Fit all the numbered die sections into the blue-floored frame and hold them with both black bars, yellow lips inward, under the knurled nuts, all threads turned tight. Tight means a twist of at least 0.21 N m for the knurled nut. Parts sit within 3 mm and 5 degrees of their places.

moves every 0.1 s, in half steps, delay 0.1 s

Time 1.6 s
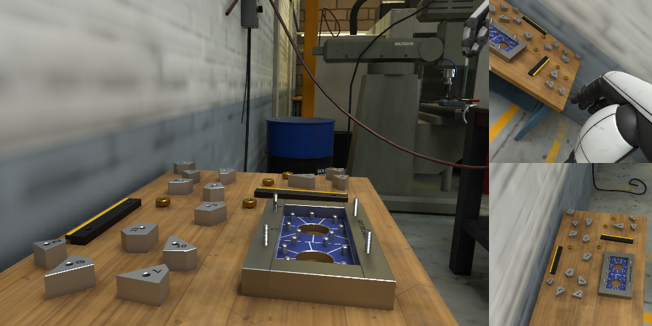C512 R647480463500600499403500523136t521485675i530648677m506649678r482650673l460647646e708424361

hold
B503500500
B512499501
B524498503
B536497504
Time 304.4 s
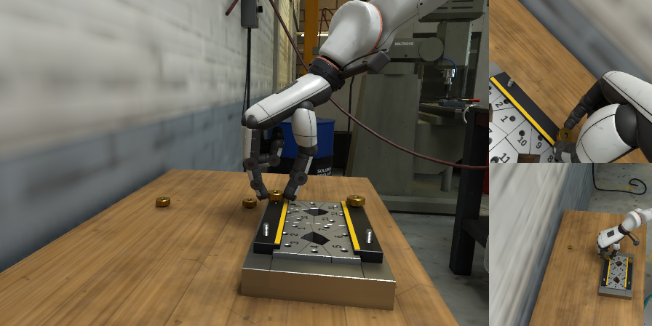C512 R511543401498600499400498492013t526541677i522587678m509563598r486559588l470558580e634432382

Rt488500500i510500500
Rt482505500i517495500
Rt483509500i517491500
Rt491510500i509491500
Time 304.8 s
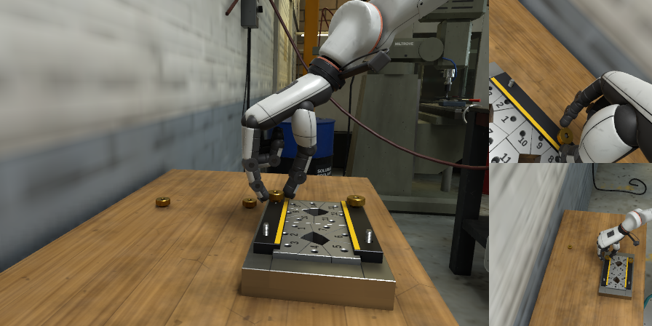C512 R511543400498600499400498492011t511542676i536586678m509563598r486559588l470558580e634432382

Rt501511499i499490498
Rt508512499i493488497
Rt510513498i493489496
Rt511508499i495492498
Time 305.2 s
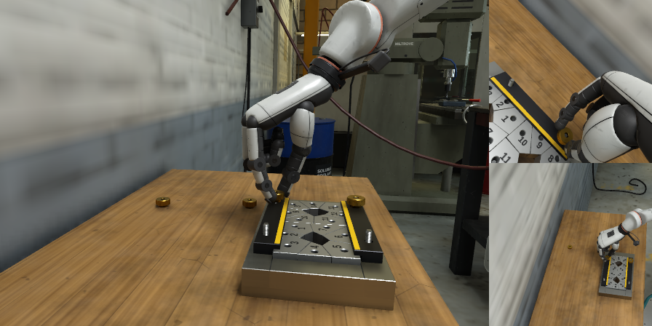C512 R511543401498600499400498492000t506550676i539577678m509563598r486559588l470558580e634432382

Rt512508499i495493497
Rt513508498i494493497
Rt513509497i492493496
Rt514509497i491492496
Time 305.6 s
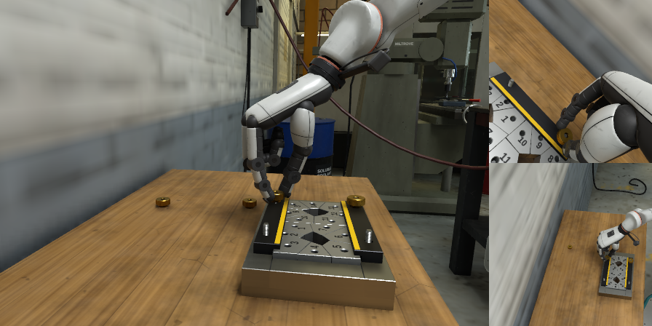C512 R511543401498600499400498492003t510547677i536580678m509563598r486559588l470558580e634432382

Rt515511496i492491495
Rt514513496i493489496
Rt512514496
Ri498487496
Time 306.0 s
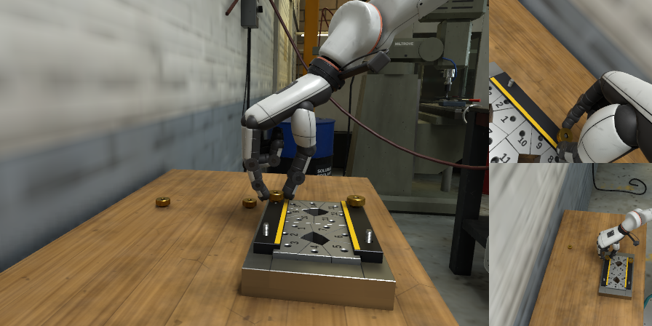C512 R511543401498600499400498492010t521543677i525585678m509563598r486559588l470558580e634432382

Rt504499499i498501499
Rt504497499i499504499
R502500499t500497499
Rt491498500i507501500
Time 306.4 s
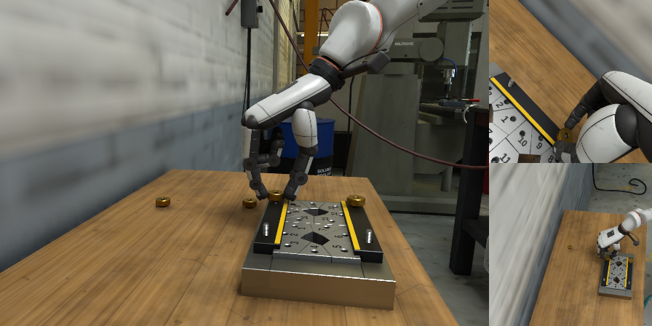C512 R511543400498600499400498492013t526542676i522588678m509563598r486559588l470558580e634432382

Rt483503500i515497500
Rt481508500i518492500
Rt487510500i512491500
Rt497510500i503491499
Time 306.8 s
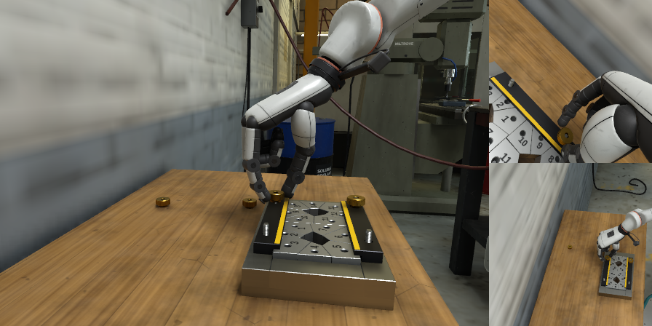C512 R511543400498600499400498492007t507545676i540584678m509563598r486559588l470558580e634432382

Rt506511499i495489498
Rt510513498i493488497
Rt511509499i494491498
Rt511508499i494492497
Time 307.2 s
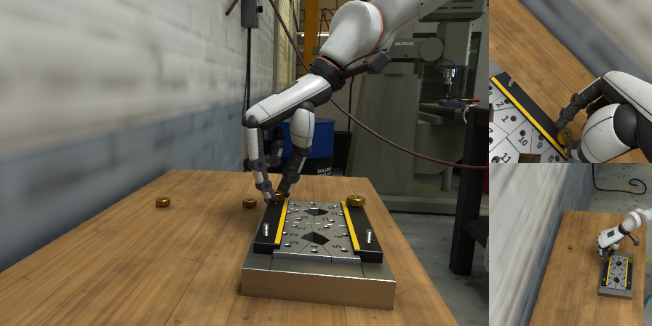C512 R511543400498600499400498492000t506550677i539578678m509563598r486559588l470558580e634432382

Rt513508498i494492496
Rt513509497i493492495
Rt514510497i492492496
Rt515511496i492491496
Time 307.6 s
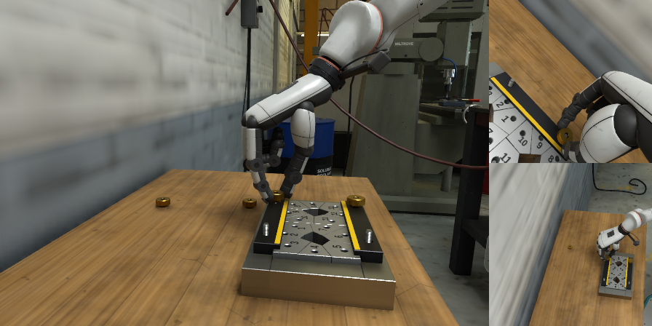C512 R511543400498600499400498492006t512545677i534582678m509563598r486559588l470558580e634432382

Rt514513496i492489496
Rt512514496i494488496
Rt509515496
Rt504501499i498501499
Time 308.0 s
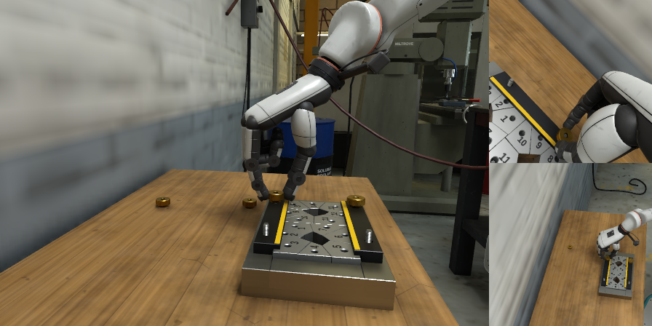C512 R511543401498600499400498492010t524543677i523585679m509563598r486559588l470558580e634432382

Rt502497499i499504500
Rt501497499
Rt495498500i504503500
Rt486501500i512499500
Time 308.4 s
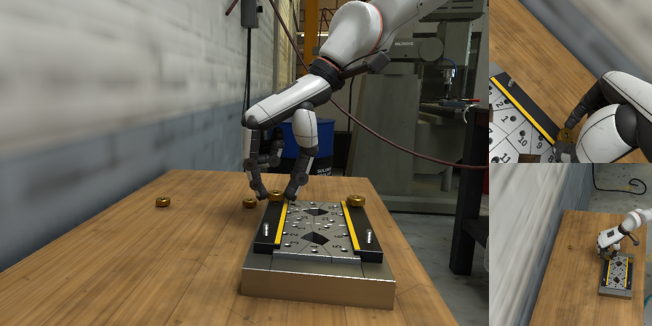C512 R511543401498600499400498492014t526541676i522588678m509563598r486559588l470558580e634432382

Rt481506500i518494500
Rt483509500i516491500
Rt493510500i507491499
Rt503511499i497490498
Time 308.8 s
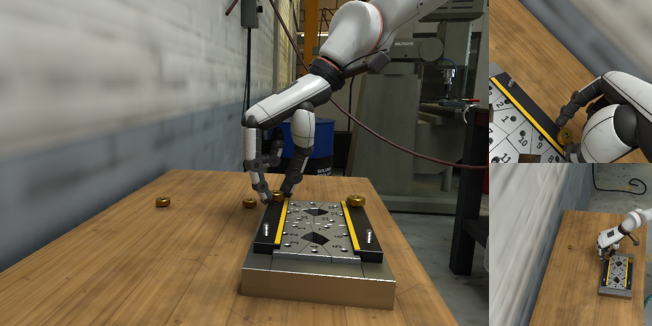C512 R511543400498600499400498492005t505547676i542582679m509563598r486559588l470558580e634432382

Rt509512499i492488497
Rt512509499
Rt511508499i495492497
Rt512508498i495493496
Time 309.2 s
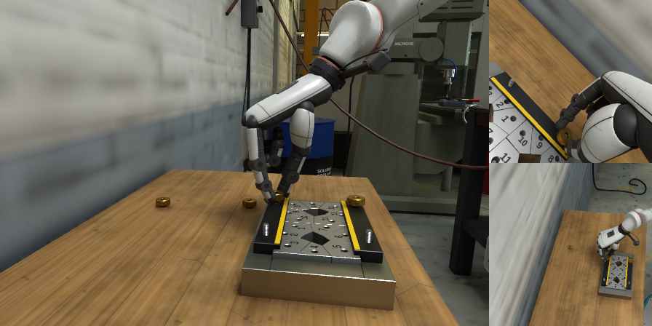C512 R511543401498600499400498492000t507550677i538578678m509563598r486559588l470558580e634432382

Rt513508498i494493496
Rt514508497i492492496
Rt515509497i492491496
Rt515511497i492490496
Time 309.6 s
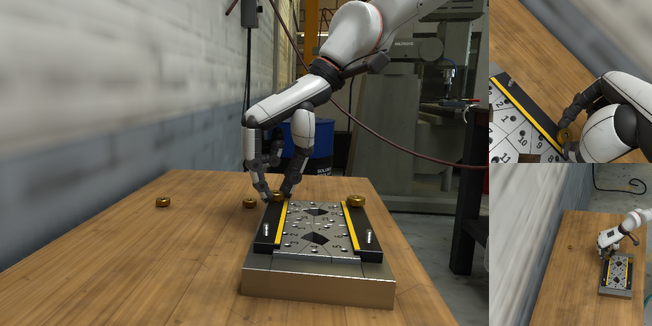C512 R511543401498600499400498492006t512546677i533583679m509563598r486559588l470558580e634432382

Rt514513496i493488495
Rt512515496i495487496
Rt507502499i497499499
Rt503499499i499502500
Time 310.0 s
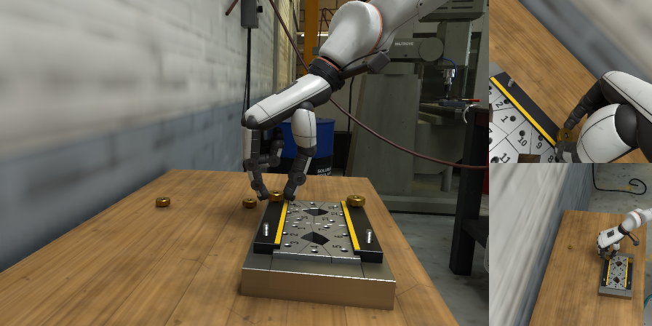C512 R511543401498600499400498492011t525542677i522586679m509563598r486559588l470558580e634432382

Rt502497499i500503499
Rt498498499i502502499
Rt490500500i509501500
Rt482505500i516496500
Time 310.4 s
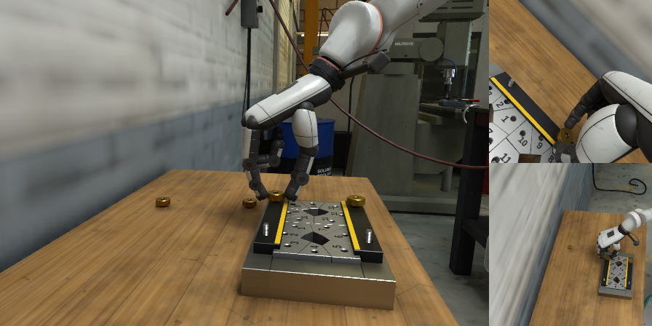C512 R511543400498600499400498492015t525540676i523589678m509563598r486559588l470558580e634432382

Rt481509500i517492500
Rt489510500i510491500
Rt499510500i501490499
Rt507512499i494488497
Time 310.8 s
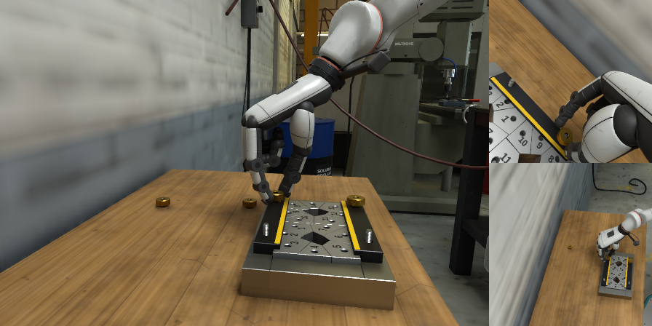C512 R511543400498600499400498492004t505547676i542582678m509563598r486559588l470558580e634432382

Rt511513498i493488496
Rt512508499i495492498
Ri494493497
Rt513507498
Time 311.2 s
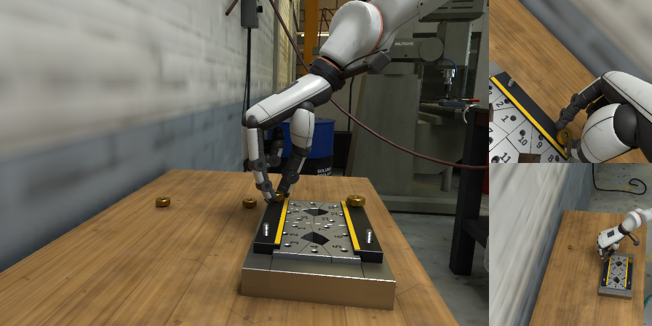C512 R511543401498600499400498492000t508549677i539577678m509563598r486559588l470558580e634432382

Rt513508497i492493496
Rt514509497i492492496
Rt514511496i491491495
Rt513512496i493489496
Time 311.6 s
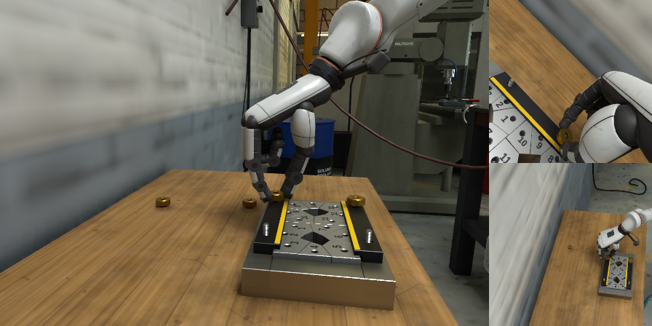C512 R511543401498600499400498492007t515544677i531583679m509563598r486559588l470558580e634432382

Rt512514496i495488496
Rt510515496
Rt505500499i498501499
Rt503497499i499504499
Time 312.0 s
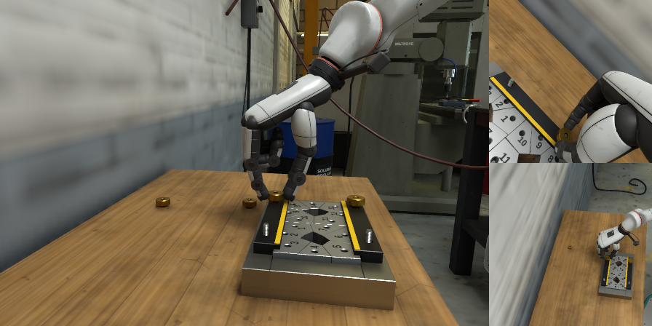C512 R511543401498600499400498492010t524543677i522585678m509563598r486559588l470558580e634432382

Rt501497499
Rt493498500i506502500
Rt485502500i514498500
Rt481507500i518493500
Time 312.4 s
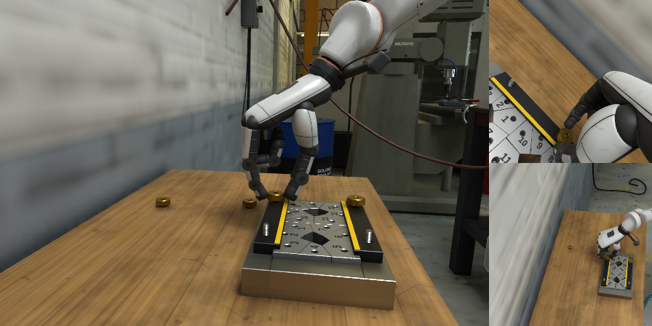C512 R511543400498600499400498492015t522540676i525589678m509563598r486559588l470558580e634432382

Rt485510500i513491500
Rt495510500i505491500
Rt505511499i497489498
Rt510512498i493488496
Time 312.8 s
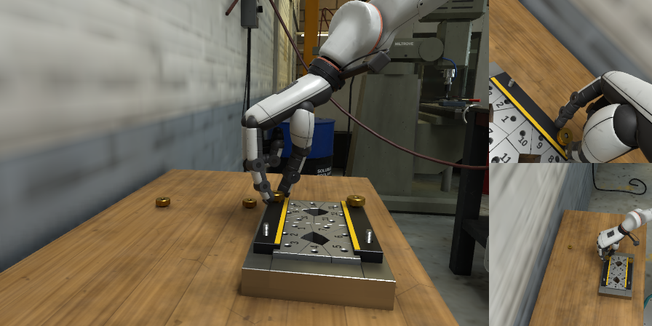C512 R511543400498600499400498492001t505549676i541579678m509563598r486559588l470558580e634432382

Rt511509499i494491497
Rt511508499i494492497
Rt512508499i494492497
Rt513508497i493492496
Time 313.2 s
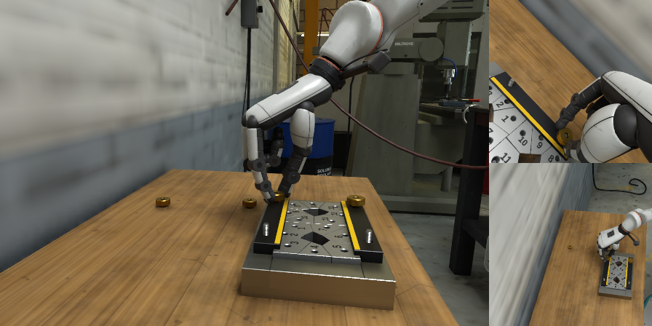C512 R511543400498600499400498492001t508548677i538579678m509563598r486559588l470558580e634432382

Rt514509497i492492496
Rt514511496i491491495
Rt514513496i492490496
Rt512514496i493488496
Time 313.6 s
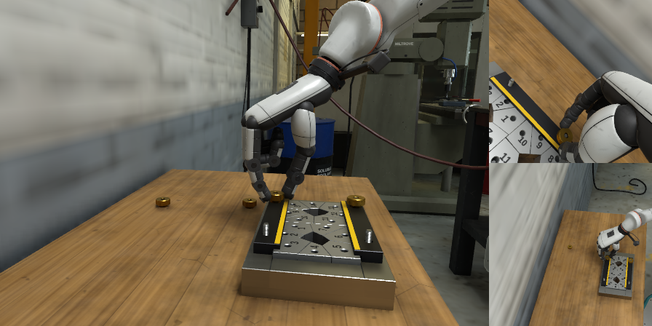C512 R511543401498600499400498492009t517543677i529584678m509563598r486559588l470558580e634432382

Rt510515496
Rt504501499i497500499
Rt502498499i499503499
Rt502497500i500504500
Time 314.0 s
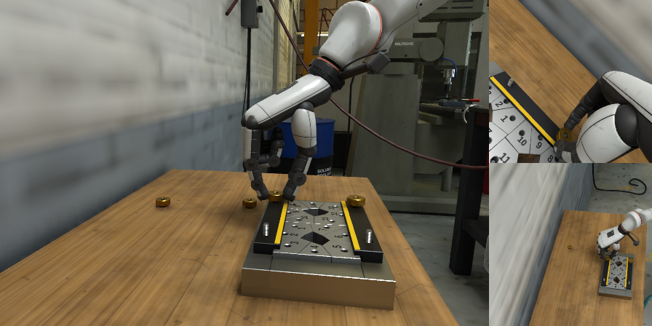C512 R511543401498600499400498492011t525542677i522586678m509563598r486559588l470558580e634432382

Rt497497500i503503500
Rt488500500i511500500
R502500501t481505500i516495500
Rt482509500i516491500
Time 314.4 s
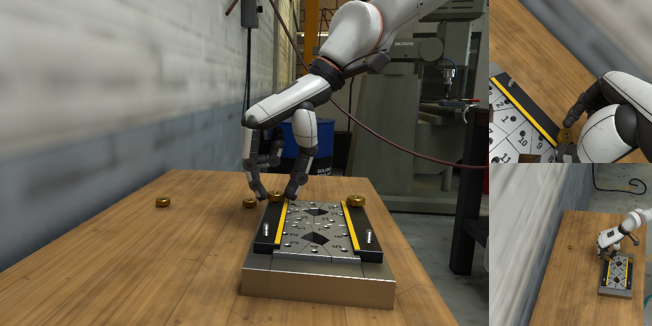C512 R511543400498600499400498492014t518540676i530588678m509563598r486559588l470558580e634432382

Rt491510500i509491500
Rt501511499i499490498
Rt508512499i493488497
Rt510512498i493489496
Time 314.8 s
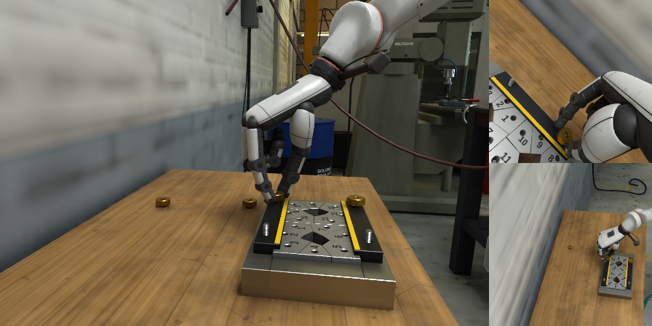C512 R512543401498600499400498492000t506550677i540578678m509563598r486559588l470558580e634432382

Rt511508499i495492497
Rt512507499i495492497
Rt513507498i493493496
Rt514508497i492492496
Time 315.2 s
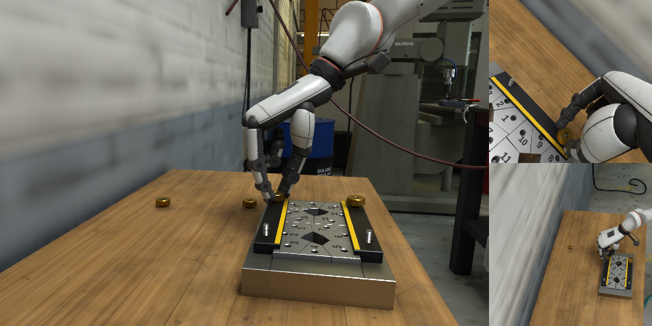C512 R511543401498600499400498492001t508549677i538579678m509563598r486559588l470558580e634432382

Rt515509497i492491496
Rt515510497i492490496
Rt514512496i493488496
Rt513514496i495487496
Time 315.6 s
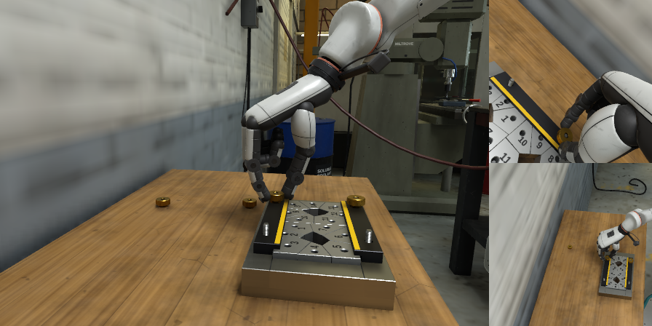C512 R511543401498600499400498492010t518543677i528585679m509563598r486559588l470558580e634432382

hold
Rt504500499i498500499
Rt501497499i499503499
Rt498497499i500503499
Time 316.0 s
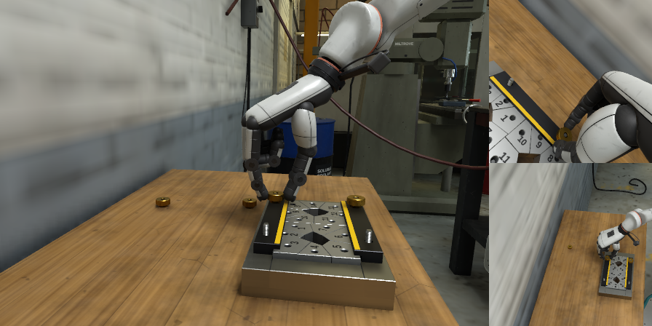C512 R511543401498600499400498492012t526542677i522587679m509563598r486559588l470558580e634432382

Rt491499500i507501500
Rt484503500i515497500
Rt481508500i518493500
Rt487510500i512491500
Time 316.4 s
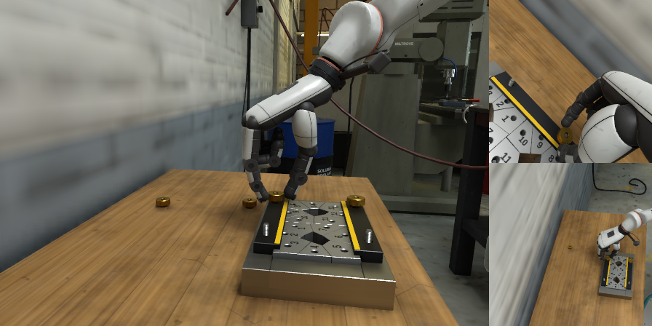C512 R511543400498600499400498492012t514542676i533587678m509563598r486559588l470558580e634432382

Rt497510500i503490499
Rt506511499i495488497
Rt510512498i493488496
Rt511508499i494492497
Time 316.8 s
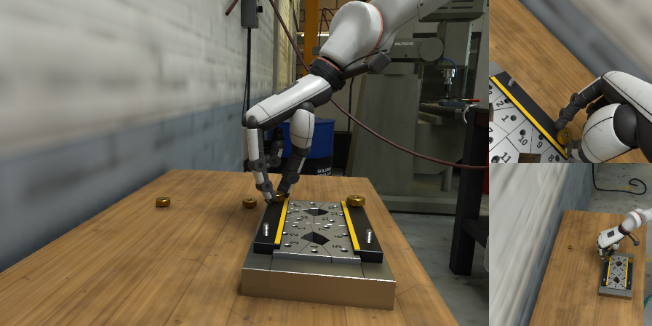C512 R512543401498600499400498492000t506550677i540577678m509563598r486559588l470558580e634432382

Rt512507499
Rt512507498i494493496
Rt513508497i493492496
Rt514509497i492492496
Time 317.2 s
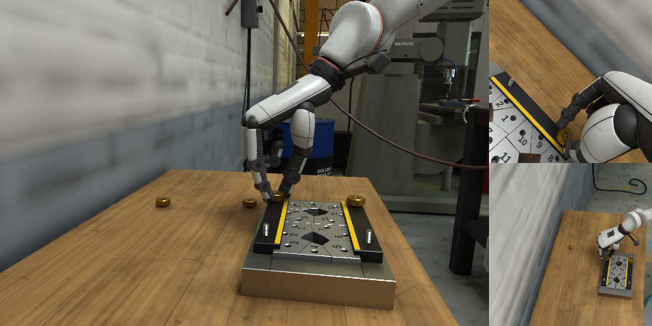C512 R511543401498600499400498492003t510548677i536580678m509563598r486559588l470558580e634432382

Rt514510497i492491496
Rt514512497i493489496
Rt512513496i494488496
Rt511514496
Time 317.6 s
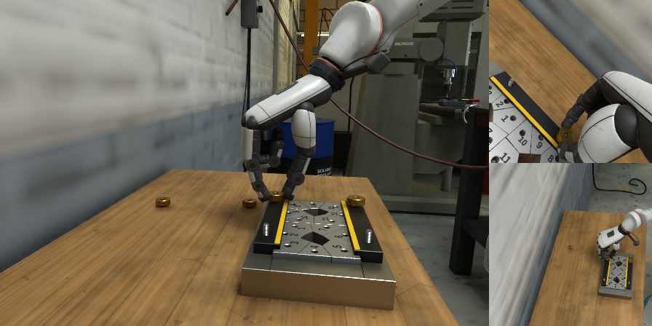C512 R511543401498600499400498492009t520544677i526585679m509563598r486559588l470558580e634432382

Rt505500499i497500499
Rt504497499i499503499
Rt501496499i499503499
Rt495497500i504502500
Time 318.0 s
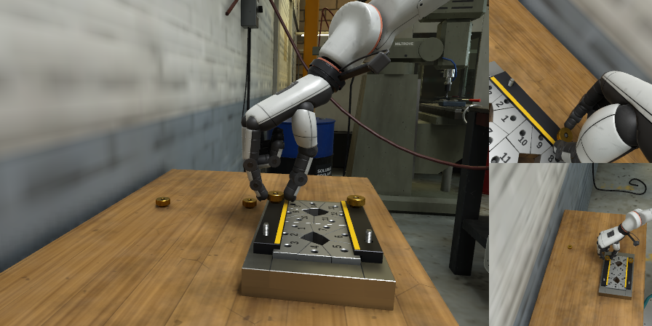C512 R511543401498600499400498492013t526542676i522588678m509563598r486559588l470558580e634432382

Rt486501500i512499500
Rt481506500i518494500
Rt483509500i515491500
R500500500t493510500i507491500
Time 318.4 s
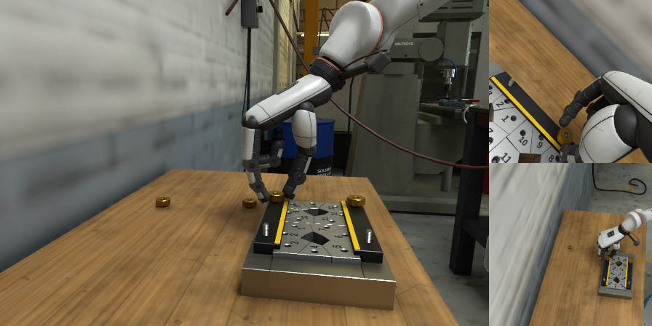C512 R511543400498600499400498492010t510543676i538586678m509563598r486559588l470558580e634432382

Rt503511499i498489498
Rt509512499i493487497
Rt512509499i494491497
Ri494492497
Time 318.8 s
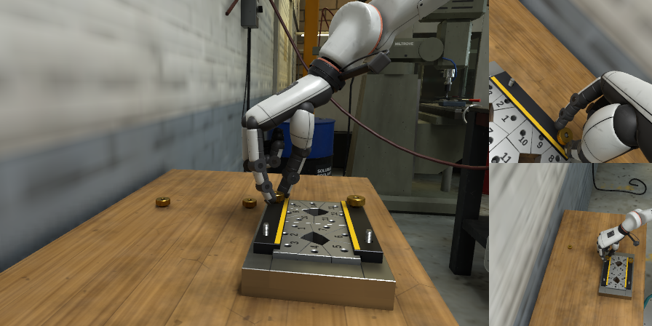C512 R511543400498600499400498492000t506550677i540577678m509563598r486559588l470558580e634432382

Rt512508498i494492496
Rt513509498i493492496
Rt514509497i492492496
Rt514510497i491492496
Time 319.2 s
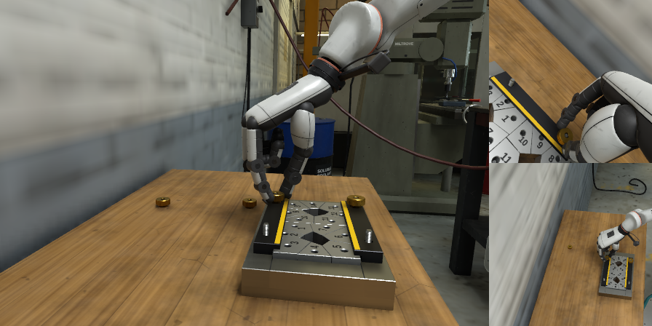C512 R511543400498600499400498492005t510546677i536581678m509563598r486559588l470558580e634432382

Rt515512496i492490496
Rt513514496i493488496
Rt511515496
Rt505501499i497500499
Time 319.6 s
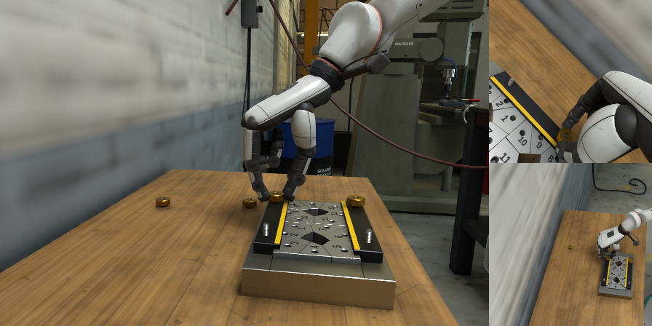C512 R511544401498600499400498492010t522543677i524585679m509563598r486559588l470558580e634432382

Rt504498499i499502499
Rt503497499i499504499
Rt499498500i501503500
Rt490500500i509501500
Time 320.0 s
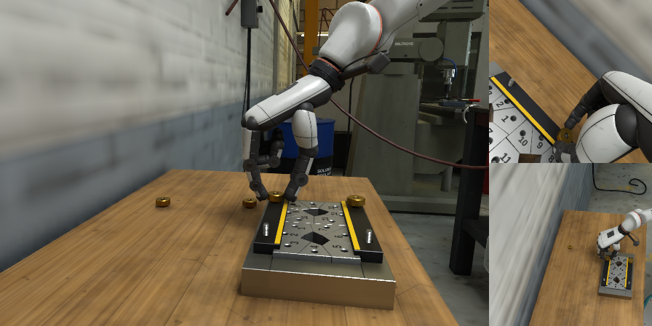C512 R511543400498600499400498492014t526540676i522588678m509563598r486559588l470558580e634432382

Rt482504500i516496500
Rt481509500i517492500
Rt488510500i510491500
Rt499511499i501490499
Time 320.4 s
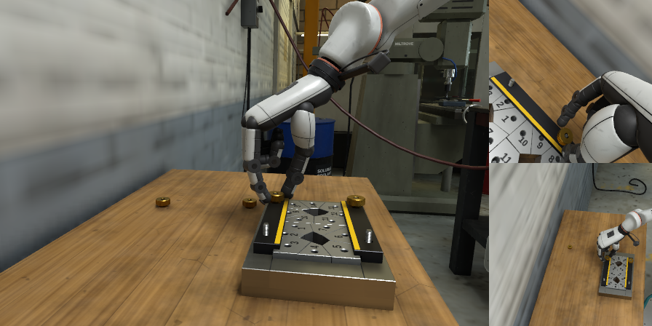C512 R511543400498600499400498492007t506545677i540583678m509563598r486559588l470558580e634432382

Rt508512498i495488497
Rt511512498i493488496
Rt511508499i494492497
Rt512507499i494493497
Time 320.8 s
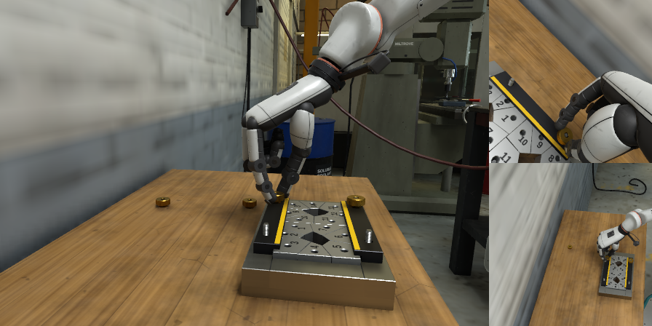C512 R511544401498600499400498492000t506551676i539577678m509563598r486559588l470558580e634432382

Rt513507499i494493497
Rt514508498i493493496
Rt516508497i492493496
Rt517509497i492492496
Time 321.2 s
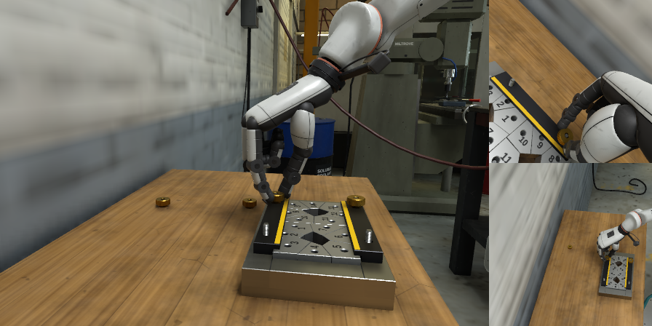C512 R511544400498600499400498492003t509548676i534581678m509563598r486559588l470558580e634432382

Rt517510497i492490496
Rt517512497
hold
Rt512510497i499491497
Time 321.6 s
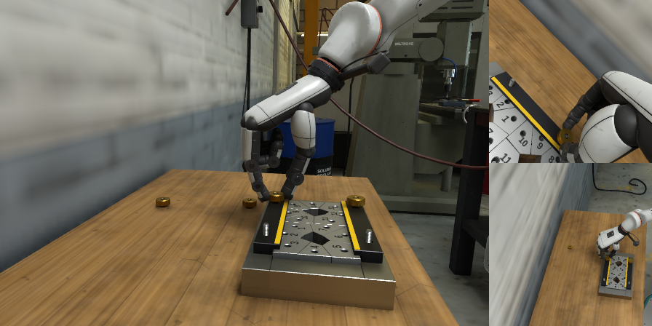C512 R511544400498600499400498491009t515544676i524584678m509563598r486559588l470558580e634432382

Rt511503499i498499499
Rt511497500i498505500
Rt509497500
Rt503498500
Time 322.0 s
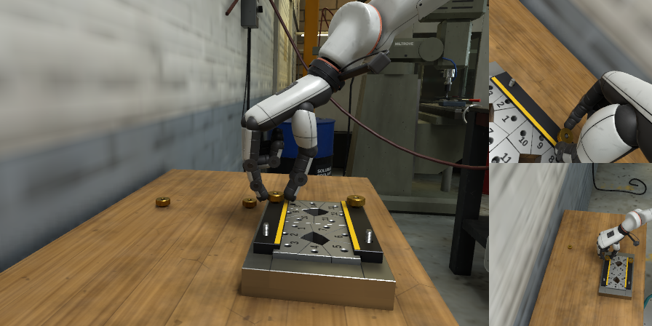C512 R511543400498600499400498492014t525541676i522588678m509563598r486559588l470558580e634432382

Rt498499500i501501500
Ri502501500
Rt501500500i499500500
Rt499501500i498501500m500500503r500499501l500500501
Rt497502500i498502500m499500503r500498505l500499502
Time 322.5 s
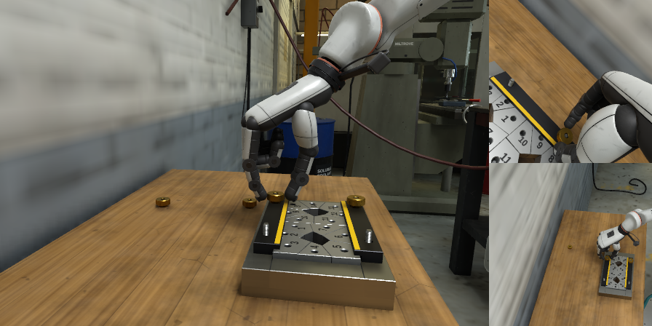C512 R511543400498600499400498492016t525539676i522589678m509563598r486559588l470558580e634432382

Rm499500503
Rt498503500i501494500m499499505r500499504l501498504
Rt499499500i501494500
Ri500494500
